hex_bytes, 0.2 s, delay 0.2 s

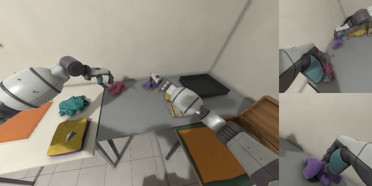R 117 527 759, -15 80 59, -20 -61 77, 3, tips 16 40 153, 30 60 154, 11 66 157. L -229 407 544, 10 98 15, -56 18 -81, 25, tips 22 -35 153, 30 -81 154, 6 -80 154. Base. Head -10 42. Camera 1414, 0 67 74, 100 0 0

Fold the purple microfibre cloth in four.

80071780081B805802FFF800800800800800800800800800800800800800800800CB4800800800800800800800800800800800800800800
